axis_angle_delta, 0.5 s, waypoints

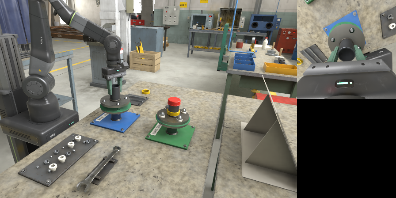R 415 126 165, 0 0 -100, -34 -94 0, 48. Base. Camera 910 -653 523, -35 85 -40, 92 39 3

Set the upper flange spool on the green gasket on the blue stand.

position: 0.0 0.0 -1.0; rotation: -0.49 0.83 -0.26 0.1; gripper: 3.8
base: 0.0 0.0 0.0
